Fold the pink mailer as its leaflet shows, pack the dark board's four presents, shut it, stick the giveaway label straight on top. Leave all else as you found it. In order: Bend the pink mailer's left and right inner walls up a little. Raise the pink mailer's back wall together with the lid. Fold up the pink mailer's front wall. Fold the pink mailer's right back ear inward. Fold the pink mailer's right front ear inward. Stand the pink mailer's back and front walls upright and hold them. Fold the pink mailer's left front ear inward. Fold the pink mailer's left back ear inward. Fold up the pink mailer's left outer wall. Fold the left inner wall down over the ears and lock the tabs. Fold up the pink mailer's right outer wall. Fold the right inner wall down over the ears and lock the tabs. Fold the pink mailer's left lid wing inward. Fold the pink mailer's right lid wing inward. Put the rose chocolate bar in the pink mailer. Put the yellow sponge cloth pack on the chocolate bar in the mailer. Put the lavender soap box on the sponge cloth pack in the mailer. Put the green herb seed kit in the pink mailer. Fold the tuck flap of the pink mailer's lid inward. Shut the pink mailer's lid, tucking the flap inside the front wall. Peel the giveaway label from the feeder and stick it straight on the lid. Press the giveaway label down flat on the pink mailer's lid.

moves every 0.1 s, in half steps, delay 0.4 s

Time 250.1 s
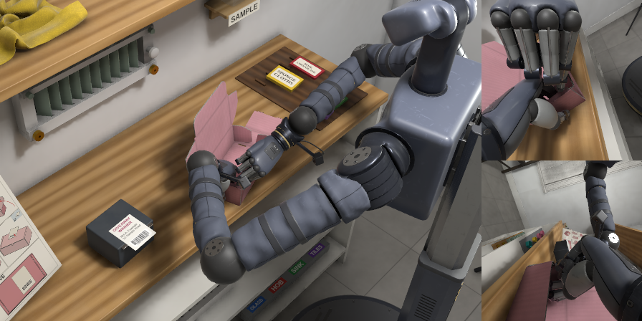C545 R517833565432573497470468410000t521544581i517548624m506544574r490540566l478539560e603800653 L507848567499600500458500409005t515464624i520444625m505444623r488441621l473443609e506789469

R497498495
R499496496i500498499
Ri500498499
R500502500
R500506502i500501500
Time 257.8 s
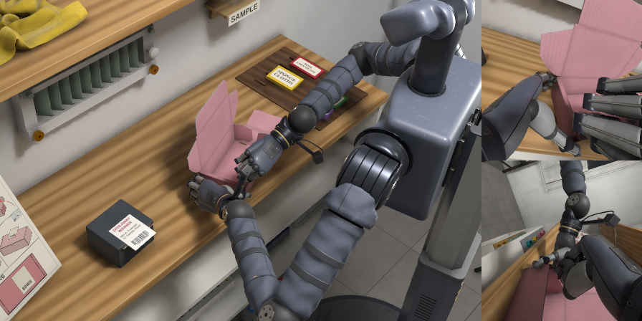C545 R517832565433574498469469410000t521544581i519540621m506544574r490540566l478539560e602799654 L506843570530561573593500462096t515522617i521382615m504379615r487381614l472385595e536809449

Lt500490503i500506503m500503502r500503502l500501502
Ri500498499 Lt500490503i500506503
Lt500489503i500507503m500503501r500503502l500502502
Ri500499499 Lt500488503m500503501l500502502
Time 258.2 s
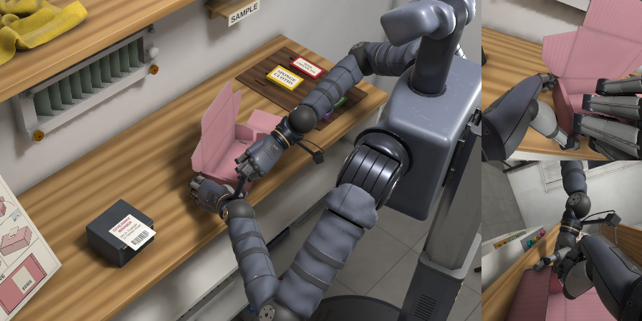C545 R517832565433574498469469410000t521544581i518541622m506544574r490540566l478539560e602799654 L506843570529561573593500462096t515516620i521386618m504384618r487384616l472388596e536809448

R501514506 Li500508503r500502501l500503502
R502516513498500498500 Lt501488503m500503502r500502501
R504518513 Li500508504
R502520513500500498500
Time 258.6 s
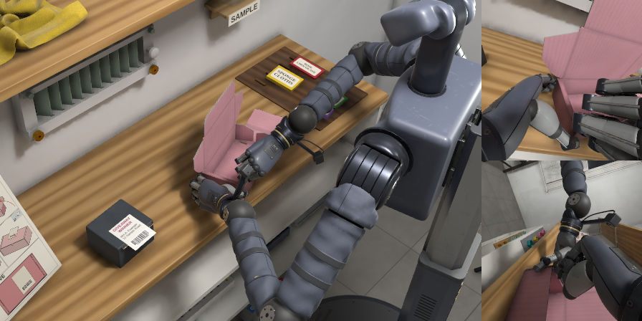C545 R517832565433574498469469410000t521544581i518541622m506544574r490540566l478539560e602799654 L506843570529561574593500463096t515515620i521387619m504387620r487387618l472389598e536809448

R500526512i500496499 L498502502498500500500t500492502i500506503r500501501l500501501
R498530512 Lt500497501i500504502m500501501
R498532512i501493497 Lt500499500i499503501
Lt500502499i499502501m500500501
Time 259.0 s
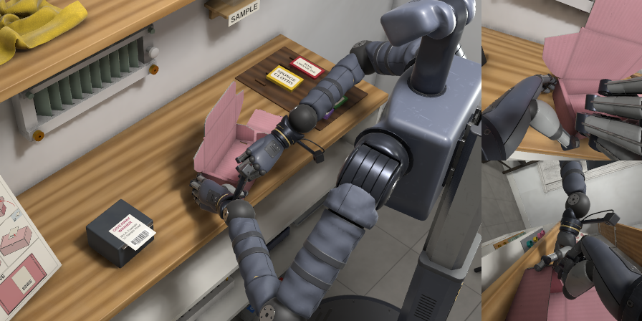C545 R517832566433574497470468410000t521544581i518545623m506544574r490540566l478539560e603798654 L506843570529561573593501463096t515514621i521387619m504388621r488389620l472393600e536809449

Lt501503499i500502501
Ri502490496 Lt501503499m500500499
Ri502489495 Li500501500m500499499
Li500502500
